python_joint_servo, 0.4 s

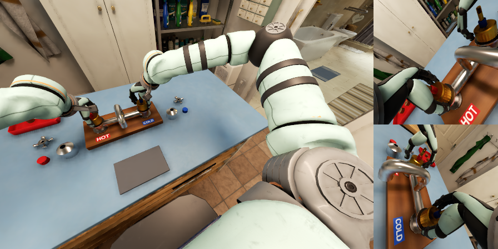R joints 106 59 -97 104 90 -48 52, 557 -95 91, 0 -2 -100, 81 59 -1, 48, tips 13 9 105, 20 69 105, 5 70 106. L joints 94 53 -79 106 81 -81 95, 558 86 90, -1 0 -100, -99 16 1, 49, tips 12 -9 104, 20 -70 106, 5 -70 105. Torso joints 211. Base. Camera 149 -41 465, 49 -36 -79, -49 -87 8
right.servo_j([1.842, 1.036, -1.685, 1.807, 1.572, -0.835, 0.914])
right.gripper.move(0.048)
right.move_thumb(0.013, 0.009, 0.105)
right.move_index(0.020, 0.069, 0.105)
right.move_middle(0.005, 0.070, 0.106)
left.servo_j([1.638, 0.931, -1.378, 1.854, 1.419, -1.411, 1.663])
left.gripper.move(0.049)
left.move_thumb(0.012, -0.009, 0.104)
left.move_index(0.020, -0.070, 0.106)
left.move_middle(0.005, -0.070, 0.105)
torso.move(0.211)
base.move(0.000, 0.000, 0.000)

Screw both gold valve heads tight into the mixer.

right.servo_j([1.580, 0.947, -1.331, 1.453, 2.375, -1.151, -0.454])
left.servo_j([1.882, 0.695, -1.634, 1.667, 1.809, -1.895, 2.677])
left.move_thumb(0.013, -0.008, 0.104)
torso.move(0.212)
